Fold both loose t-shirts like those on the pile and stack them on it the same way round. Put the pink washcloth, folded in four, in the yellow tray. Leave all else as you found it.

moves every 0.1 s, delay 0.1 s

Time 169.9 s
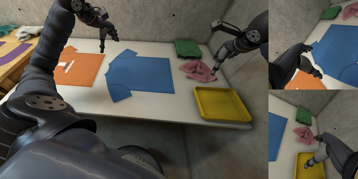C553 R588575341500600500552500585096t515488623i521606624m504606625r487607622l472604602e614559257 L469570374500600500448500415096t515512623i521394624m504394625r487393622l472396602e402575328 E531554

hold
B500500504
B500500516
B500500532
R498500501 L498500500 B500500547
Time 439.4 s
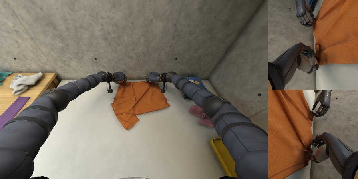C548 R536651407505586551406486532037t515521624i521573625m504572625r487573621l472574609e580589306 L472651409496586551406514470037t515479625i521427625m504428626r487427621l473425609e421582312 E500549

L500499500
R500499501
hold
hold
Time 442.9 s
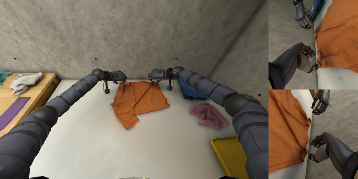C548 R539638396501588547405487527034t515522624i521571625m504571625r487571621l472574609e598581301 L474638389499589546405513472033t515477624i521430625m504429626r487428621l472426609e406596297 E500549

R510501478498495499500 L508501457498503501500
R510501478499495499500 L509500455498503501500
R510502476499495499500 L509500454
R511501476499495499500 L509500454499502501500
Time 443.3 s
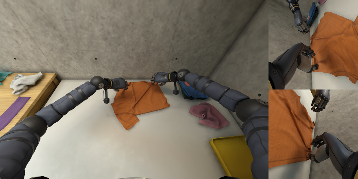C548 R543639386499589545403489520034t515522624i521571625m504571625r487571621l472574609e605581295 L477638370499589545404511475033t515477624i521430625m504429626r487428621l472426609e398600289 E500549

R511501477499494499500e516496487 L510500455498503501500
R510502478498494499500e515495487 L509500457498503501500
R509503479499495499500 L508500459
R509503480499495499500 L508500463499502501500
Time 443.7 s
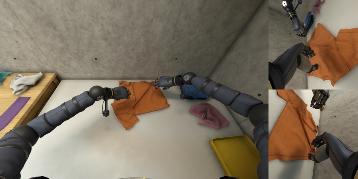C548 R548639376497590543401491512034t515522624i521571625m504571625r487571621l472574609e612579289 L481638351499590544403510478033t515477624i521430625m504429626r487428621l472426609e393602281 E500549

R508502481499496499500 L507500467499502501500
R507503483499496499500 L506502471499502501500
R507506484500496499500 L505504473
R506507485500496500500 L505507475500501501500
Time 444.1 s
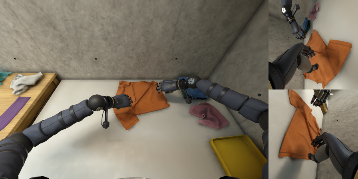C548 R551641368495590543400492506034t515522624i521571625m504571625r487571621l472574609e616579284 L484638337499590543402508480033t515477624i521430625m504429626r487428621l472426609e391604276 E500549

R506509485500497500500 L505510476500501501500
R506511486500497499500 L505513478500501501500
R506514486500497499500 L505516478499501501500
R505515487500497499500 L504519479499501501500
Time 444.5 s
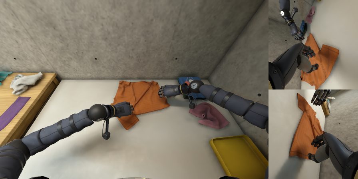C548 R553646362494590543400493501034t515522624i521571625m504571625r487571621l472574609e619580279 L486644327498590543402507482033t515477624i521430625m504429626r487428621l472426609e391608271 E500549

R505516487500497499500 L504520481500501501500
R505516487500497499500 L504520482500501501500
R505517487499497499500 L504520483
R503511492 L502514489
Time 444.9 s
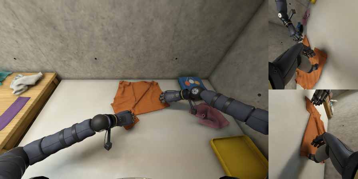C548 R555653356493591542400494496034t515522624i521571625m504571625r487571621l472574609e620583276 L487653320498591542402505483033t515477624i521430625m504429626r487428621l472426609e392611265 E500549

R501505497500499500500 L501506496500501500500
hold
hold
hold
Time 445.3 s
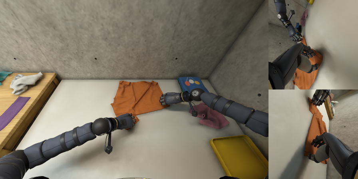C548 R556654355493591542400494495034t515522624i521571625m504571625r487571621l472574609e620583275 L487654318498591542401505484033t515477624i521430625m504429626r487428621l473426609e392612264 E500549

R500502499498499500500 L500503500499501499500
R500506498497497500500e497500505 L501506501497502499500
R499507498497496501500 L502508502496502499500
R499507497497496501500 L503507503497502498500
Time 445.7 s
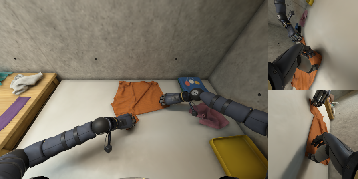C548 R555656355491592539401494492034t515522624i521571625m504571625r487571621l472574609e619584277 L488656319500592539401506486033t515477624i521430625m504429626r487428621l473426609e392611265 E500549

R499504498498498501500
Rt500501500 Lt501499500
hold
Rt502501501 Lt502499500i501499500
hold
Rt502503500i500497500m500497500r500498500l500497500 Lt502497500i501501500m500503499r500502500l500503500
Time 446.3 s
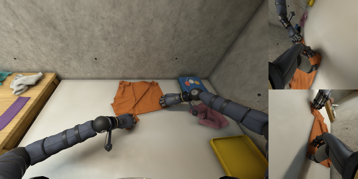C548 R555657354490592537401493490034t514522625i521571625m504571625r487571621l472574609e618584278 L489657319501592538401507487034t514478624i521429625m504429626r487428621l473426609e392611266 E500549

Rt501507500i500495500m500495500r500495500l500495500 Lt502495500i500504500m500506499r500504500l500505500
Ri500495500m500495500l500495500 Lt501495500m500505500r500504500l500505500
Ri500494500m500495500r500495500l500495500 Lt501495500i500504500m500504500r500504500l500505500
R500502500t501505500i500494500m500495500r500495500l500495500 Lt501495500i500504500m500504500r500504500l500505500
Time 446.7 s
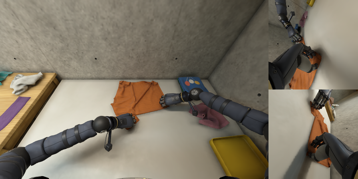C548 R555657354490592537401493490023t514528625i521566626m504565626r487566621l472568609e618584278 L489657319501592538401507487026t514474624i521433625m504434625r487433621l472432609e392611266 E500549

Rt501505500i500494500m500495500r500495500l500495500 Li500504500m500505500r500504500l500505500
Rt501506500i500494500m500494500r500495500l500495500 Lt501495500i500504500r500504500l500505500
Rt501506500i500493500m500494500r500495500l501495500 Lt501495500i500505500m500504500r500504500l500505500
Rt501506500i500493500m500494500r500495500l501494500 Lt501495500i500505500m500505500r500504500l500505500
